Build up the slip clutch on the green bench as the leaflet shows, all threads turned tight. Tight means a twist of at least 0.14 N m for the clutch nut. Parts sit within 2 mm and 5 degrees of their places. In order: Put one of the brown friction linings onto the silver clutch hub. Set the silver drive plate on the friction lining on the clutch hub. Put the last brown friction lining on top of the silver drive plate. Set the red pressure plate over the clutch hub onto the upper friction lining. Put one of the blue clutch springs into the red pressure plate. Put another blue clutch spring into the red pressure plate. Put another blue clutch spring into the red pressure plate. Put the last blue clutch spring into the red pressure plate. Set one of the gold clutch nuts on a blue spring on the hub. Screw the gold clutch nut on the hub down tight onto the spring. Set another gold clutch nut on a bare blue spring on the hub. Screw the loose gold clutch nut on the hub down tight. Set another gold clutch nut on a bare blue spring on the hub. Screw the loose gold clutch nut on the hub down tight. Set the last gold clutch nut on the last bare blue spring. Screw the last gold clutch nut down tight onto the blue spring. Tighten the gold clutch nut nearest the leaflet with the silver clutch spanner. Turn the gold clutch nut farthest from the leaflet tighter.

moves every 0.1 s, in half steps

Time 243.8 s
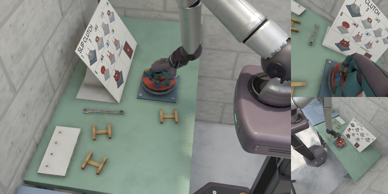C547 R513731487500600500411499545011t518530606i518568608m506544574r491540566l479539560e528595458

R491500543e506506509
R467500526i500495499
R458500497i500499499
R468498474
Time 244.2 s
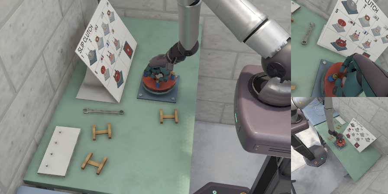C547 R510731493501600500411500546010t516528607i518564608m506544574r491540566l479539560e529595459

R494498460i500501500
R513500456t505501499
R531500471t506501499
R544500497
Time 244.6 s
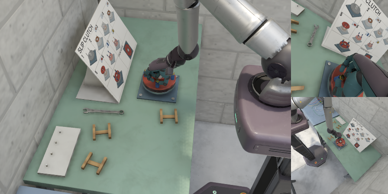C547 R511731487500600500411500545010t518529606i518565608m506544574r491540566l479539560e527595456

R533498521t500501500
R515498540t499500500
R493500542i500496499
R467500526i500496499
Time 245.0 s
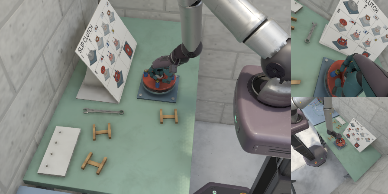C547 R514731491500600501411500545010t518530606i518566608m506544574r491540566l479539560e529595460

R458500497
R468498474
R494498460i500501500
R515498456
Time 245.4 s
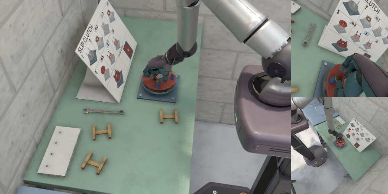C547 R510731490501600500411500546011t514527607i518564608m506544574r491540566l479539560e528595458

R533498472t505503499
R544500497
R534500523t500501500
R515500540t499500500i500498500
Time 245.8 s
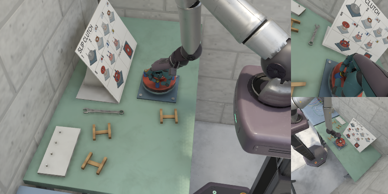C547 R513731487500600501411499545011t518530606i518568608m506544574r491540566l479539560e528595458

R490500541
R466500524i500495499
R458498497i500499499
R466500477
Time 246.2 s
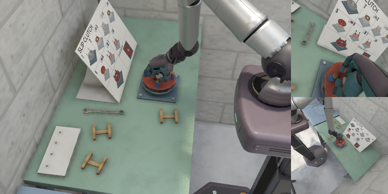C547 R510731493500600500411500546010t516528607i518564608m506544574r491540566l479539560e529595459

R480498474i500501500
R483500479t505501499
Rt507502499
Rt507502498
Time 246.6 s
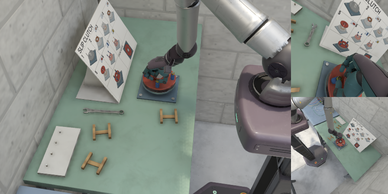C547 R509731490500600500411500546012t517527608i518565608m506544574r491540566l479539560e527595457

Rt504504498
hold
Rt500503499
R511498494t498502499e495500495
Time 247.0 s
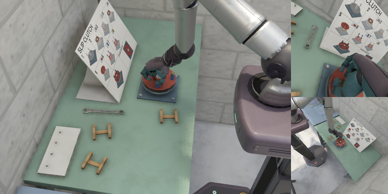C547 R507731489500600500411500546010t521529606i518565608m506544574r491540566l479539560e527595457

R524498480t497502499e492502491
R538500478
R549500490t498500500
R541500512t499498501
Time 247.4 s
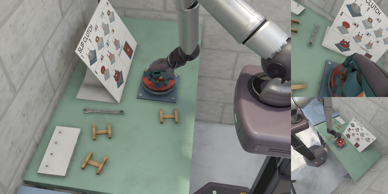C547 R512731487500600501411500546008t518531605i518565608m506544574r491540566l479539560e526595456

R521500532
R500500539i500495499
R476500532i500494498
R459498511i500497499
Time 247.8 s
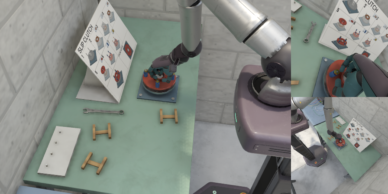C547 R513731492500600500411500546010t518529606i518564608m506544574r491540566l479539560e529596459

R462500484i500499500
R483498467i500501500
R505498456
R523498462t504502499
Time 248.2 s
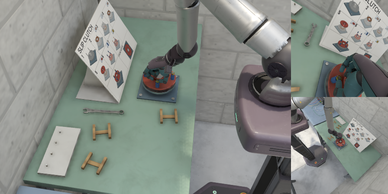C547 R510731490501600500411500546011t515528607i518564608m506544574r491540566l479539560e527595457

R540500485t503502499
R539500512t501500500
R523500532t499500500
R503500542
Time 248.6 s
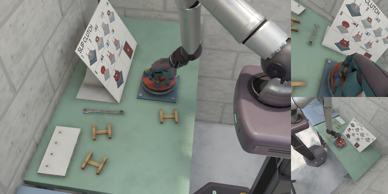C547 R513731488500600501411500545011t518530606i518568608m506544574r491540566l479539560e528596458

R478500533t499500500i500496499
R461498510i500497500
R462500486i500499500
R483498467
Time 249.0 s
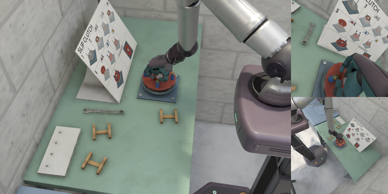C547 R510731493500600500411500546010t516528607i518564608m506544574r491540566l479539560e528596458

R505498458
R523498462t505502499e486502485
R540500485t504502499
R541500510t501500500
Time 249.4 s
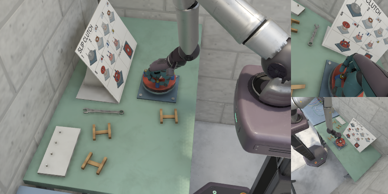C547 R511731487500600500411500545009t518529606i518564608m506544574r491540566l479539560e526596456

R523500532
R505500542
R479500537t499500500
R462500512
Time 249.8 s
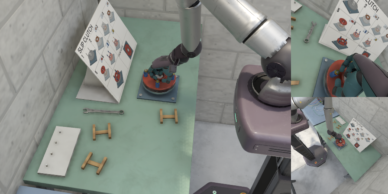C547 R513732492500600500411500546010t518529606i518565608m506544574r491540566l479539560e528596459

R460500486
R482500465
R507498456
R525498462t505503499
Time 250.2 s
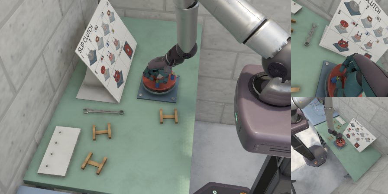C547 R510732490501600500411500546012t514527607i518564608m506544574r491540566l479539560e526596456

R542498485
R539500512t501501500
R524500534
R503500544t499499500
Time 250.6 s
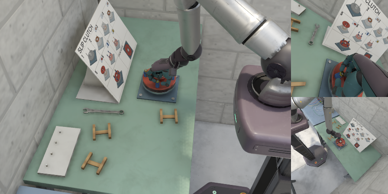C547 R513731488500600501411499545010t518530606i518568609m506544574r491540566l479539560e527596457

R481500537
R462500512
R462500486
R480500465
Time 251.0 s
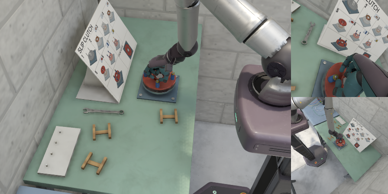C547 R510732493501600500411500546010t516528607i518564608m506544574r491540566l479539560e527596458

R505498456t502501500
R525498462t505502499
R539498483t504502499
R541498512t501500500e509504512
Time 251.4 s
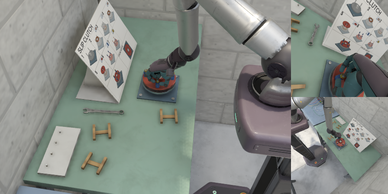C547 R512732487500600501411500545009t518530606i518564608m506544574r491540566l479539560e526596456

R523498532
R503500542t499500500
R479502535t499500500
R465500520i500497499
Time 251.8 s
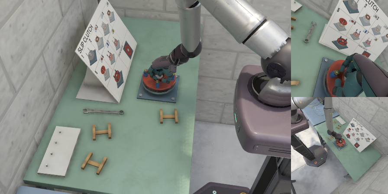C547 R513732492500600500411500546010t518529606i518565608m506544574r491540566l479539560e527597458

R473498508i500499500
hold
Ri500501500
R498498498
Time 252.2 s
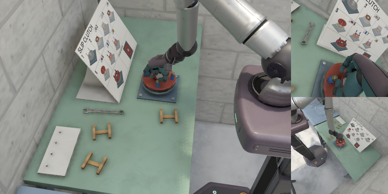C547 R510732493500600500411500546010t517528607i518564608m506544574r491540566l479539560e527597458

hold
Rt501502499
R497498495t502502499
R490498482
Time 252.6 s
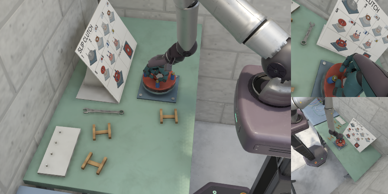C547 R510732493500600500411500546011t516528607i518565608m506544574r491540566l479539560e527597458

R489498468t502502499
R501498457
R517500455t506502498
R533500472t506503498
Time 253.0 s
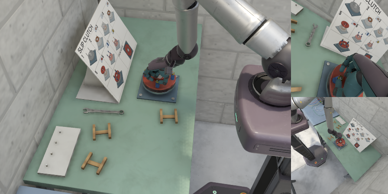C547 R510732489500600500411500546011t516528607i518565608m506544574r491540566l479539560e525596455

R545500499t502501499
R532498526t499499501
R511498541t498499501
R486500542i499497499
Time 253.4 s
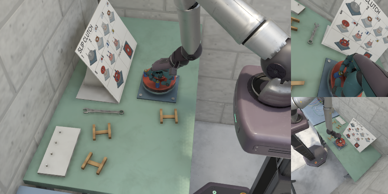C547 R513732489500600500411500545010t519530606i518566608m506544574r491540566l479539560e527597458

R470498531i499497500
R463500498
R472500473i500499500
R495498458
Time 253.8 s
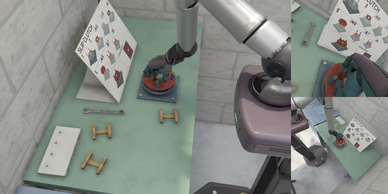C547 R510732492501600500411500546010t514529606i518564608m506544574r491540566l479539560e527597457

R515498456i500501500
R533500472t505501500
R543500499t502500500
R532500526t501500500
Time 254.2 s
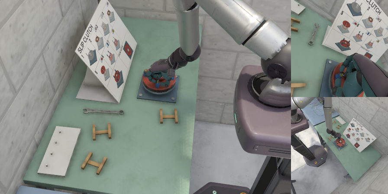C547 R512732487500600501411500545010t518529606i518565608m506544574r491540566l479539560e526597456

R510500539t499500500i500499500e510506516
R488500541i499497500
R473498534
R469496517
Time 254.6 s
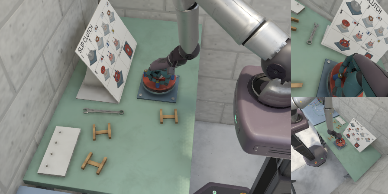C547 R511733489501600500410501544006t517529606i519558606m506544574r491540566l479539560e526597457

R475494497i498507503
R495496475
R515498464i500502500
R534498478t501503498
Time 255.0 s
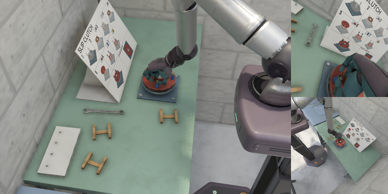C547 R510732489500600500411500546011t517528607i517565608m506544574r491540566l479539560e525597455

R545498500t501501499
R532498526
R513500540i500498499
R488500539t500499501i500495499
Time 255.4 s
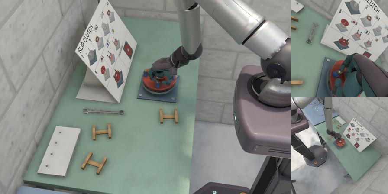C547 R514732490500600501411500545011t518530606i517568609m506544574r491540566l479539560e526597458

R463500520i500495499
R458498495i500499500
R469498472
R495498460t501502499
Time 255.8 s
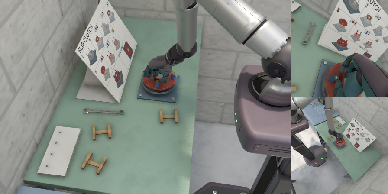C547 R510732492501600500411501546012t514527608i518564608m506544574r491540566l479539560e526597457

R515498458t504503498
R534500476t504503498
R545500501
R532500526
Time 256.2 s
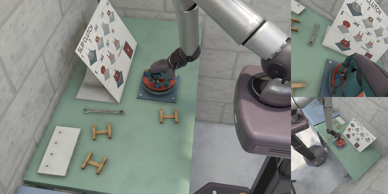C547 R512732487500600501411500545009t518530606i518565608m506544574r491540566l479539560e525597456

R513500540t499500500e512506518
R491500545e504506509
R472500531i499496499
R463500498i500499499
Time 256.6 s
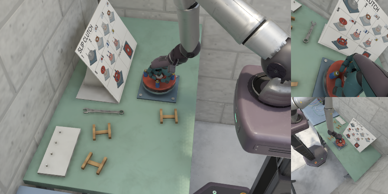C547 R512732493500600500411500546009t517530606i518565608m506544574r491540566l479539560e526598458

R470500474
R495498458i500501500
R509500457t505500500
R516500478t507500500
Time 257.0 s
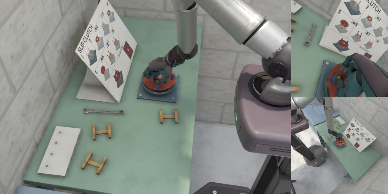C547 R510732490500600500411500546009t512530606i518565607m506544574r491540566l479539560e525597455

R515500501t508499500
R510498516t502500500
Rt499500500
hold
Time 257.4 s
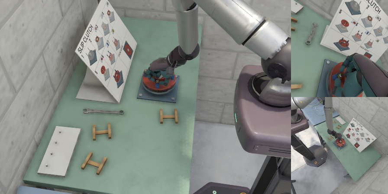C547 R511732489500600500411500546010t519529606i518565608m506544574r491540566l479539560e525597456

hold
hold
R502476498
R502456498
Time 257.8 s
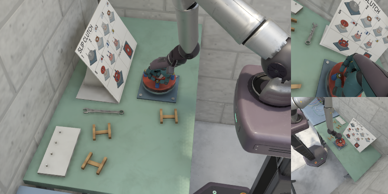C547 R511731490500600500411500546010t517529606i518565608m506544574r491540566l479539560e525597456

R502444498
R500448498
R502464498
hold
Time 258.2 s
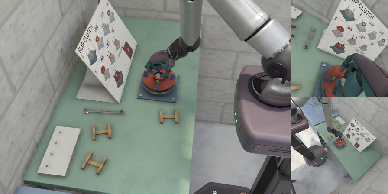C547 R511723490500600501411500546010t517529606i518565608m506544574r491540566l479539560e529588454

hold
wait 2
Rt500499501i499501502
Rt501493509i498509511
Rt500480517i497524517
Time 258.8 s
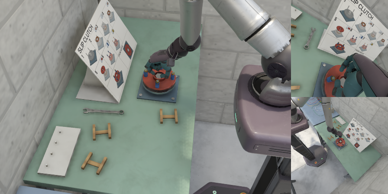C547 R511722489500600500411500546016t518525611i516571615m506544574r491540566l479539560e529588453

Rt501470517i498533514
Rt499470509i500527505
Rt499478501
Rt497489498i501506498
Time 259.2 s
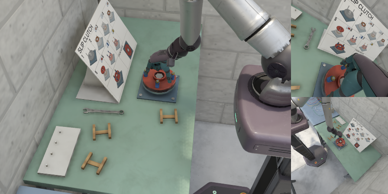C547 R511723489500600500411500546064t517492624i515599626m506544574r491540566l479539560e529588453

Rt498494498
hold
hold
hold
R502500500500510500500t500516501i500490500
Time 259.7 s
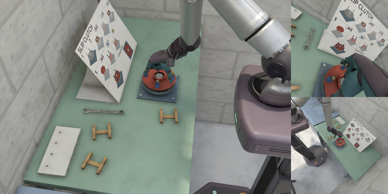C547 R511723489500600500411500546069t516488623i515602625m506544574r491540566l479539560e529588453

R502500500500518500500t500518501i500489500
R502502498500526500500t500516501i500489500
R502502498500528502500t499514500i499490499
R502502498500530502500t499515500i499488500
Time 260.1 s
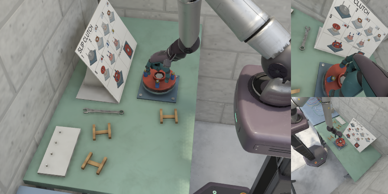C547 R511723489500600500418500557044t515507624i515588625m506544574r491540566l479539560e527588451

R502502500500530500500t500514500i500488500
R502502500500530500500t500511500i500487500
R502504500500530500500t500508500i500488500
R502504500500530500500t500508500i500489500
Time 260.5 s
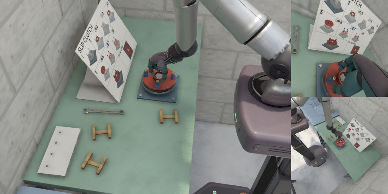C547 R511723489500600500427500569023t515521624i515574625m506544574r491540566l479539560e524589447

R502504500500530500500t501501500i501496500
R502504500500528500500t501511497i502487497m500500498r500501498l500500498
R502508498500526500500t500501499i500497499m499500500r499500500l501500500
R502518500500518500500t501511497i501488497m500500499r500500499l500500499
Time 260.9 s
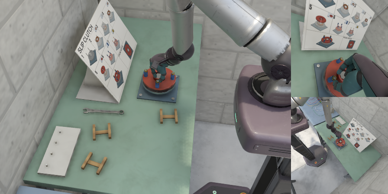C547 R511725490500600500442500581007t516531623i516561624m506544573r490540565l479539559e520590442

R502528500t500498502i499504502m500500502r500500501l500500501
R502524500t500502500i500498500m500500501
R502514500t499495502i499507502
hold
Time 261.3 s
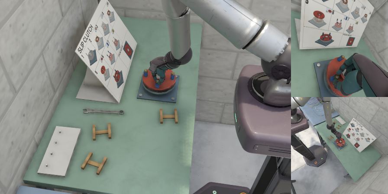C547 R511728489500600500445500584006t516531623i516561625m506544574r490540566l479539559e518594442

hold
hold
R500498500502500500500t500506500i500495500
Rt500506500
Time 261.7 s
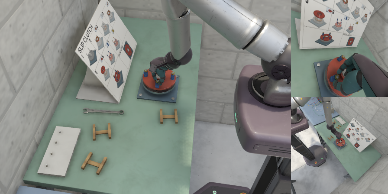C547 R511729490500600500445500584007t515531624i515563626m506544574r490540566l479539559e517594441

Ri500495500
Rt500500499i501494500
Rt500499500
R502500502t500502500i500498500
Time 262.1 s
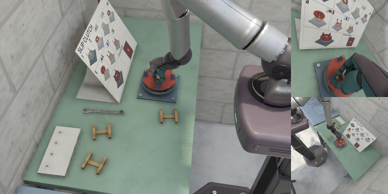C547 R511728490500600501445499584005t515531625i516558626m506544574r490540566l479539559e517595441

Rt501510498i501493497m500500499r500500499l500500499
Ri501494497m500500498r500500498l500500498
Rt501511497i501493497m500500497
Rt501509498i501493498m500500497r500500498l501501498
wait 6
Rt500511497i501491497m500500499r500501499l500500499
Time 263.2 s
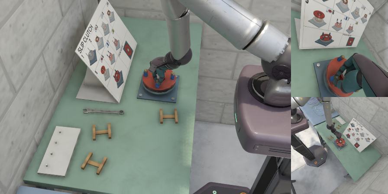C547 R511728490500600501445499584002t515533625i516557625m506544570r490541562l479540556e517594441

hold
R502500500500502500500t501513496i502489496m500500498r500501498
R502500500500516500500
R502500500500530500500t501515495i502487495m500500498r499500498l500500499
R502500500500542500500
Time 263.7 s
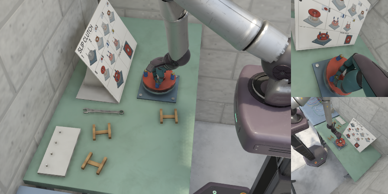C547 R511728490500600500455500589001t515534624i516557625m506544568r490541561l479540555e516595438

R502500500500548500500t502517494i503485494m500500498l500501498
R502500500500550500500t503518494i503484494r500501499
R502500500500548500500t504519493m500500498r500501498
R502500498500534500500t504520493i502483493l500500499
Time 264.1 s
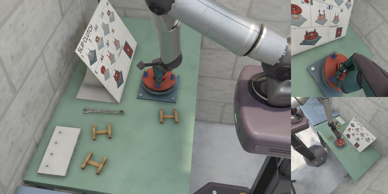C547 R511728490500600500481500598001t512535624i517556625m506544566r490542559l478541554e511597427

Rt506521492i503482492
R502500500t507522492i503480492m500500499r500500499l500500499
Rt508522492i502479491m500500498
Rt507523491i497478490r500501499l501501499
